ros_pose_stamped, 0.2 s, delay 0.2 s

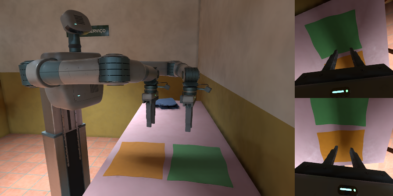R 458 114 1029, 1 -4 -100, 20 -98 4, 51. L 652 152 1028, 1 -4 -100, 19 -98 5, 50. Base. Camera 914 -688 1371, -50 84 -22, 86 51 -2
right_pose: {position: {x: 0.4584, y: 0.1138, z: 1.0292}, orientation: {x: 0.995, y: 0.100, z: 0.002, w: 0.022}}
right_gripper: {position: 0.0506}
left_pose: {position: {x: 0.6519, y: 0.1523, z: 1.0277}, orientation: {x: 0.995, y: 0.096, z: 0.005, w: 0.023}}
left_gripper: {position: 0.0505}
base: {forward: 0.0000, left: 0.0000, turn_left: 0.000}

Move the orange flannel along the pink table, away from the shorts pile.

right_pose: {position: {x: 0.4581, y: 0.1142, z: 1.0293}, orientation: {x: 0.995, y: 0.100, z: 0.002, w: 0.023}}
left_pose: {position: {x: 0.6515, y: 0.1527, z: 1.0278}, orientation: {x: 0.995, y: 0.096, z: 0.005, w: 0.024}}
base: {forward: 0.0056, left: -0.0228, turn_left: -0.010}
